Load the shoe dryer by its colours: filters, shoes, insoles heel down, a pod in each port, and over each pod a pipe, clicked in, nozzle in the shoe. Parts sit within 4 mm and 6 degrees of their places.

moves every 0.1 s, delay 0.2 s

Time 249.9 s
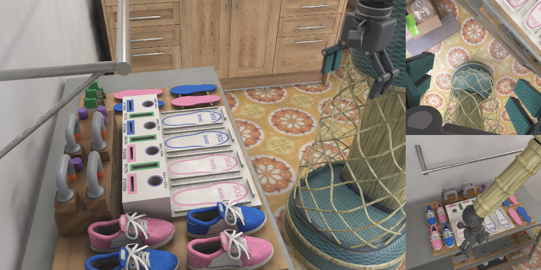C540 R582605422500600501442499581112e580462506

hold
B505500498
B517500493
B532500486
B545499480
B552499477
B553499478
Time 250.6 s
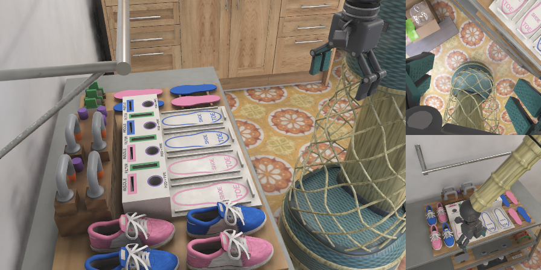C540 R568605418499600501445499584112e569462502

R501499501 B549499480
B538499484
B524500490
hold
hold
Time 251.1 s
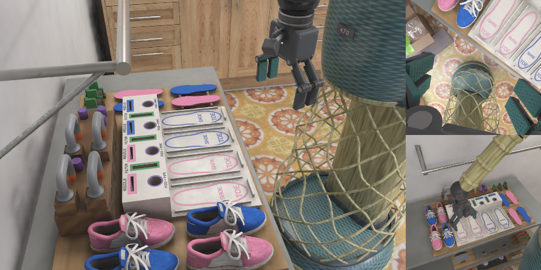C540 R541606412500600501451499587112e549462497

hold
hold
hold
hold
R502499500
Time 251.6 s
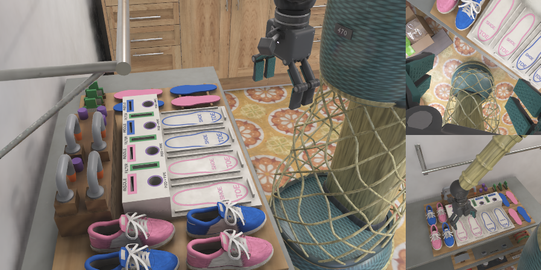C540 R542606413500600501451499587112e549462497

hold
hold
hold
hold
R502500501
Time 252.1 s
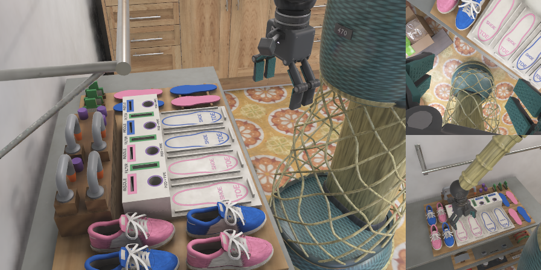C540 R542606413500600501451499587112e549462497

R502500501500499499500
R503500502501499498500e490503504
R504500503501498498500e486504506
R505500504501498498500e485504507
R506500505501498497500e482504508
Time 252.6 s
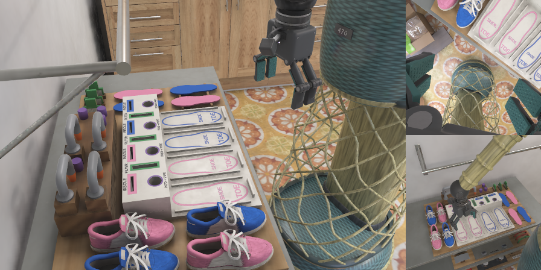C540 R543606413502600502449499586112e546463498

R507500506501497497500e479506509
R506499506501496497500e477507511
R506499507501496496500e474509512
R506498507501496496500e471511514
R506497508501496496500e470513515
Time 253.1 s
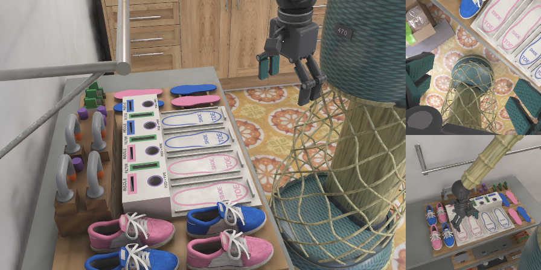C540 R547605417507600504444501583112e534466503

R505497509501496496500e468515517
R504496509500496496500e466517519
R502496510500496496500e465519520
R500496511500496496500e465521521
R498495511499496497500e464523523
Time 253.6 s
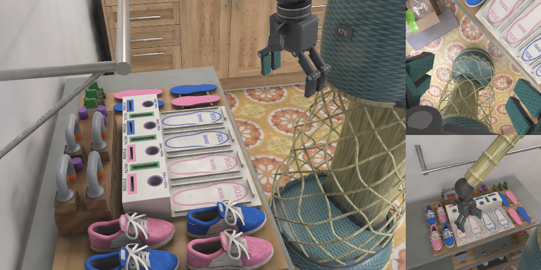C540 R549603421513599505438504578112e517474512

R496494511499496497500e464526525
R494494512499496497500e464528526
R491495512498497498500e466530527
R488495513498498499500e467532529
R485496513498498500500e468535530
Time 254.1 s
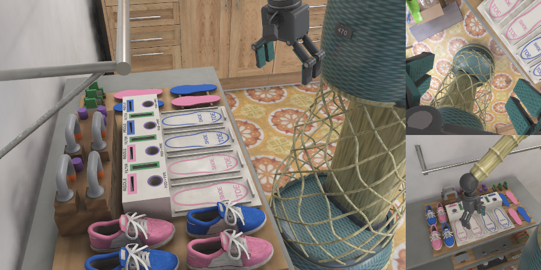C540 R546600428518598504433510574112e498488526

R483496514497499500500e470536532
R481496515497500500500e473536533
R478497516497501501500e475538534
R476498516497501502500e477539535
R473499517497502503500e480539536
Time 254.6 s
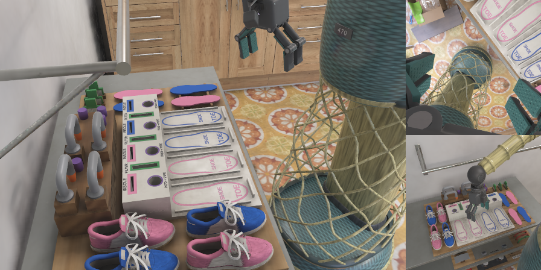C540 R534598436517599497432513572112e482508544

R472500518497504503500e483539537
R471501520497504503500e487537538
R469502522497505504500e490537538
R468502523498506505500e492537537
R469503524498507505500e495537537
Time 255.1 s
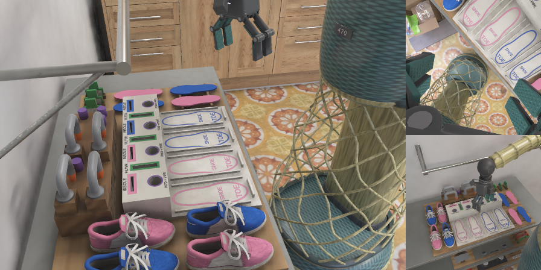C540 R518598447510599490438514577112e474529564

R469504525498508505500e499533537
R468504526499508505500e501531536
R469504527499508506500e503530534
R470505528500508506500e505527534
R472504529500509505500e507525532
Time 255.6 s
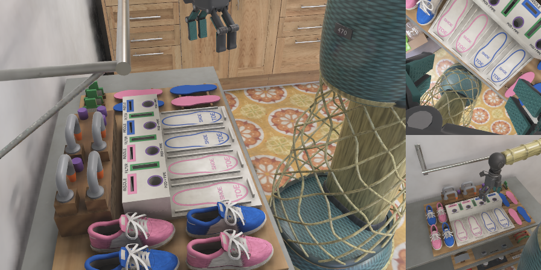C540 R502600460500599486447512584112e473547584

R474504529500509505500e508524531
R475505530501509506500e509521529
R476505529501509506500e510519527
R479504528501508505500e511516525
R481503527502508505500e510514523
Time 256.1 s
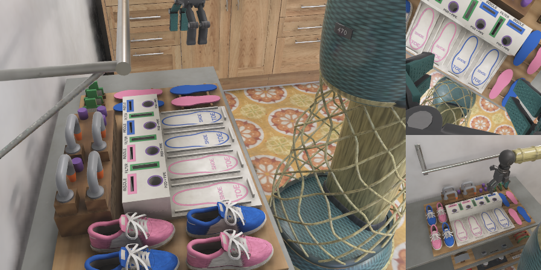C540 R486603477488598487463507593112e477560602

R483503526502508505500e510513522
R485502525502507504500e510512520
R487502523502506503500e510509518
R488502520501506503500e509509514
R490501517501505503500e508507513
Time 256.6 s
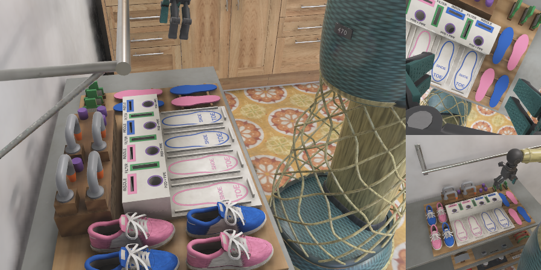C540 R478604490480598491474503596112e483566613

R492501515501504503500e507505510
R495501512502504503500e505503509
R496500509e503503504
R498500505501502501500e502502504
R499500502e501501502
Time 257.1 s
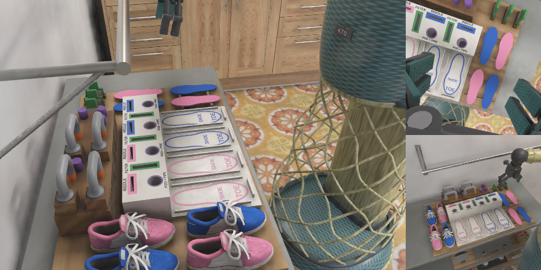C540 R473605498475597495481500598112e486570619

Re500501500
hold
hold
hold
hold
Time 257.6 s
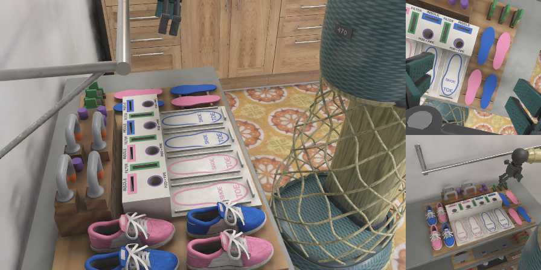C540 R473605498474597496482500598112e487570619

hold
R501499499
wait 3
R500501499
R500506499e500506501
R501513499e500514500
R501520500e500521500
R500525500e501523500
R500529500e501525501
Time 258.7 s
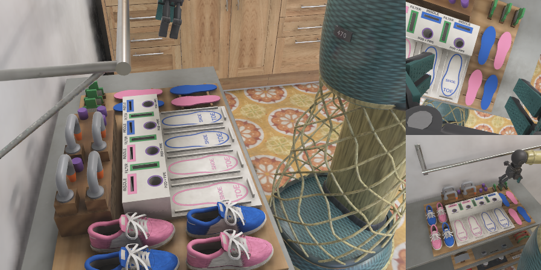C540 R473609498474597496482500598112e487575619

R501527499e500525501
R501520499e500521500
R500519500e501519500
R500521500e501522501
R500523500e500523500
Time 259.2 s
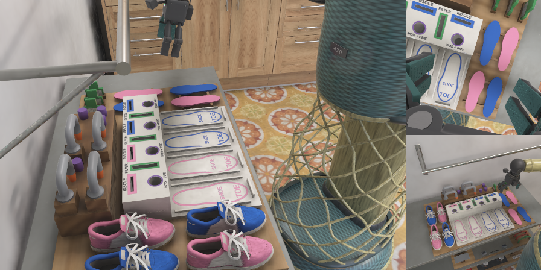C540 R473622498474597495482500598112e487587619

R500519500e500520500
R501515499e500517500
R501514499e500518500
R500510499e499516499
R500504500
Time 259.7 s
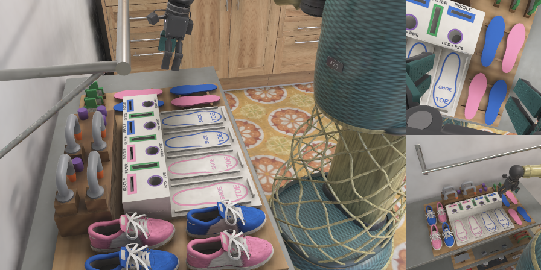C540 R473633498474597495482500598112e487598619

hold
hold
hold
hold
R488504499500500500460
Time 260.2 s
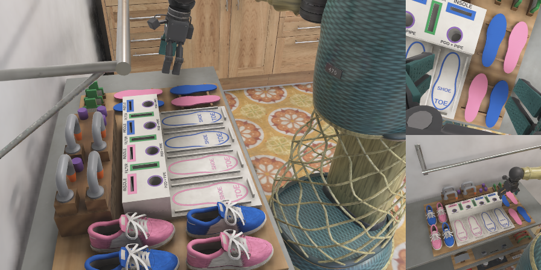C540 R473635498474597496482500598112e487600619

R475507498500500500460
R463510498500500500460
R456512498500500500460e497506496
R453514497500500500460e495508493
R452514497500500501474e495507493
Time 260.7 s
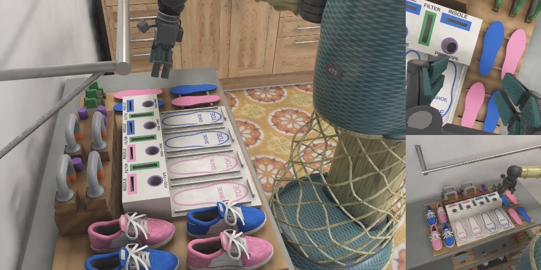C540 R461638498475597496482500598063e486601618

R452513498e495504493
R453512498e494505490
R453512497499501501500e493505489
R453514497e492505486
R453513498e492505486
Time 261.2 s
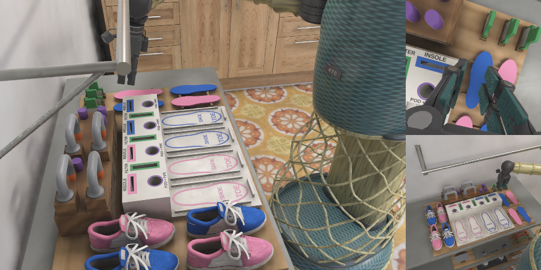C540 R435645496475597496483500598030e482604612

R454512498e491504484
R461510498e493504487
R471507498e494505488
R485503499e497502494
hold
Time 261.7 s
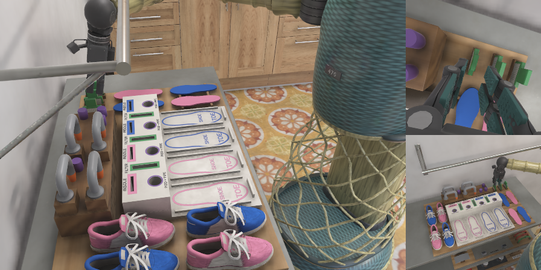C540 R412652495476597495483500599030e478607605

hold
hold
R501509498
R502519497
R502524497
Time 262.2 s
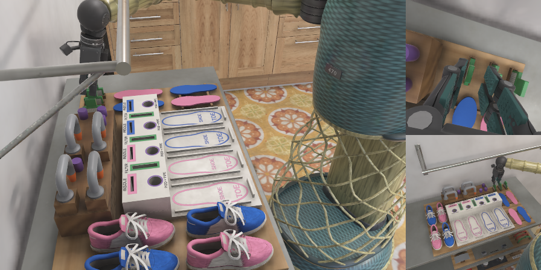C540 R409653495475597495483500599030e478607604

R501521499
R501512499
hold
hold
R501500500500500501470
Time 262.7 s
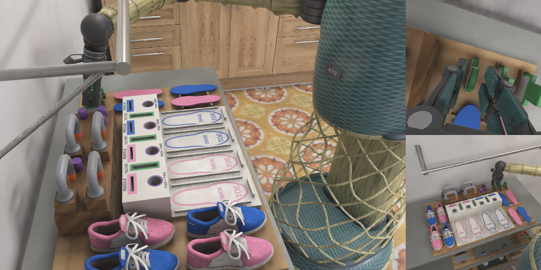C540 R410663494475597495483500599030e478609604

hold
hold
hold
hold
hold
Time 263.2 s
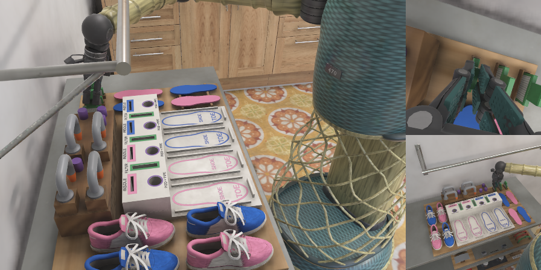C540 R410663494474596495483500599009e478609605

R501487499e499501498
R504474497500500501500
R516465491498501504500
R528463484496501508500
R534464480495501510500
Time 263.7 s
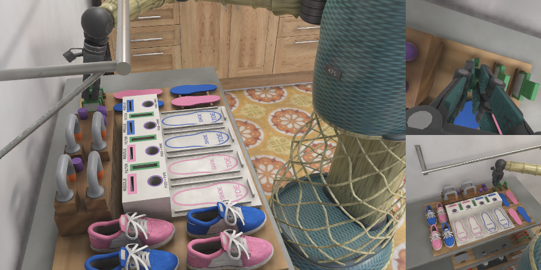C540 R413654492471596494484501599009e478607605

R536468477495501510500
R537472474495501509500e498497498
R536475471494500507500e496500493
R534481465494500504500e491500482
R531488459495500501500e487499473
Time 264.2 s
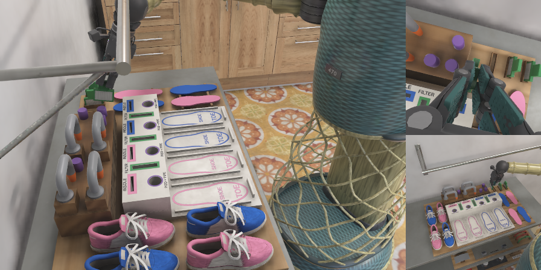C540 R434636478454587484484510598009e479603605

R528495453496499498500e484500466
R526498452496498497500e484501463
R525500452496498496500e485502462
R524502451495499496500e486502461
R523502451495499496500e488502460
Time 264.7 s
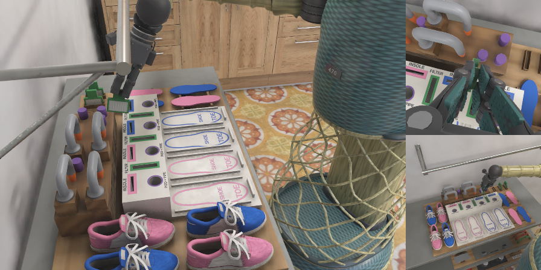C540 R447634456457588477483517597009e471603587

R523502452495498496500e490503460
R524503451495498495500e491506459
R522505453496498496500e492506459
R519507459497499497500e495507465
R515506469497499498500e497507473
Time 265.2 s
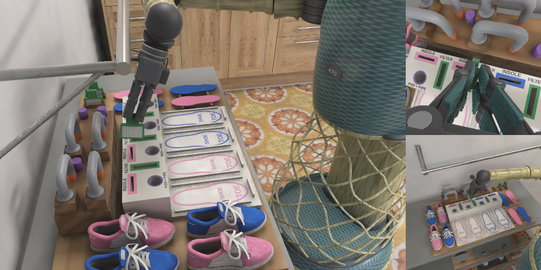C540 R460636430465589469483526595009e466605565

R508502484
hold
hold
hold
R503502495500500499500
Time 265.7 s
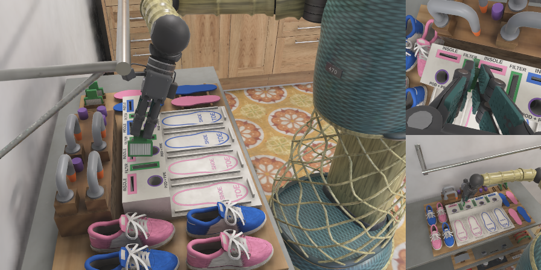C540 R464638421467588467482529594009e465607558

R505505491
R506507490
R505506491
R503505495
R501505499
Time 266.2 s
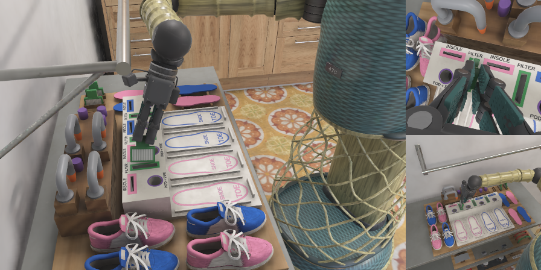C540 R466640418468589467483529594009e465607554

R501504501
R501502501501500499500
R500502496507500498500e499497484
R499504490514500497500e499493465
R499507487518500496500
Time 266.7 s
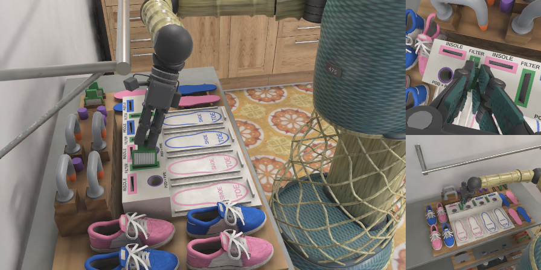C540 R466642417470590470483526595009e465607551

R498507488518500497500
R499505493511500498500
R499504497
hold
hold
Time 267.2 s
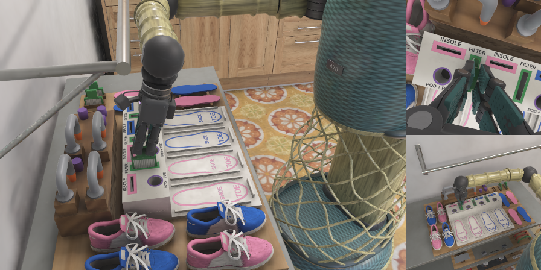C540 R466644413474596493484503599009e465602535

R500511499501500500500
R499518499
R499524499501500500500e501512497
R499525499501500499500e501514498
R499525499502500499500e500511497
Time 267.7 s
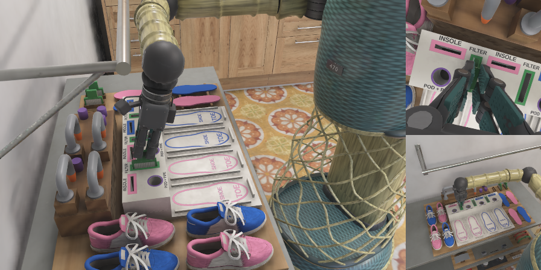C540 R466648412474596493484502599009e465604534

R500523499e500509499
R499514499e500506500
R499514500e501508499
Re501509500
hold
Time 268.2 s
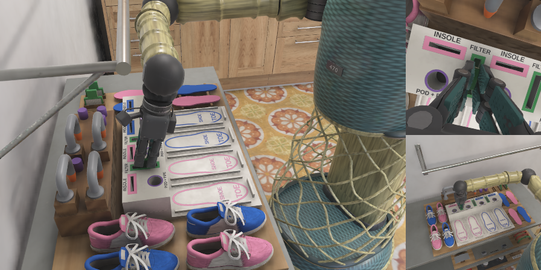C540 R466653412474596495484501599009e465606533

R499513500
R499507500
R499501500501500499516
R499500500
hold
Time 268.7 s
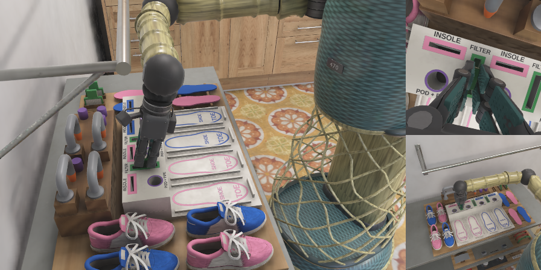C540 R466653412474596496483500599013e465606533

R501498500
hold
hold
hold
R500488500e500498499
R499476502
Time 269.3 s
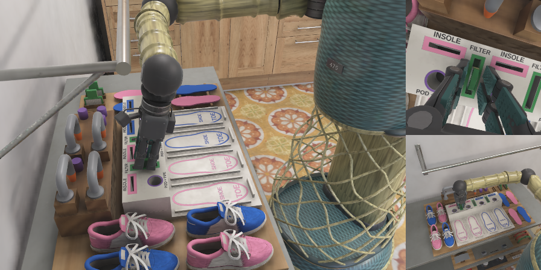C540 R466653412475597496484500599025e465606533

R493473515
R486478531500500500505e498490531
R479488544e499498544
R477498548e500501550
R477503549500499500500e502502551
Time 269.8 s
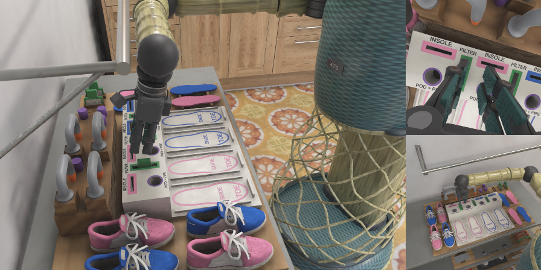C540 R461642421474597496484500599031e465601545

R477504550e505504551
R476500549e507501549
R476503549e508500548
R476507548e510504547
R473506548e511503544
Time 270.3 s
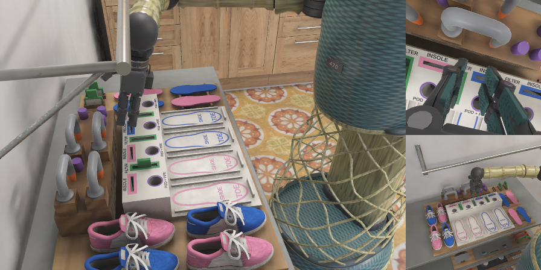C540 R448643447475597495482501598030e467602572

R471503546e512498541
R471505546e513502538
R470504544500500500500e514502537
R470508545e514502534
R469507545e514502531
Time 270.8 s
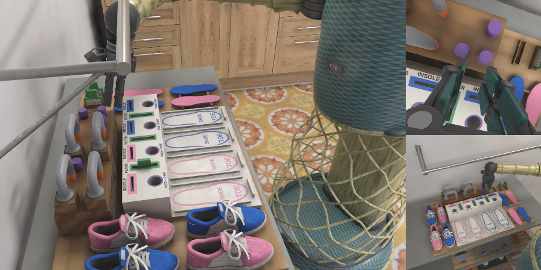C540 R431647475475597495482500598030e474603594

R469507544e514502529
R470508544e514501527
R470509543e513501524
R474507537e512501521
R480505529e509502515
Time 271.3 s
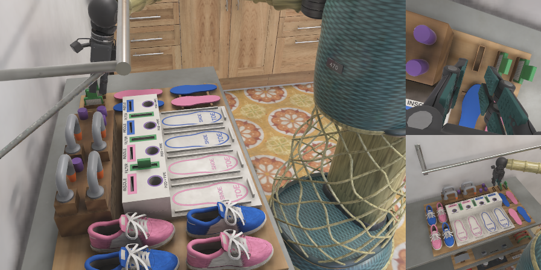C540 R415651497475597495482500598030e481604610

R490502516e505501508
Re501499502
hold
hold
hold
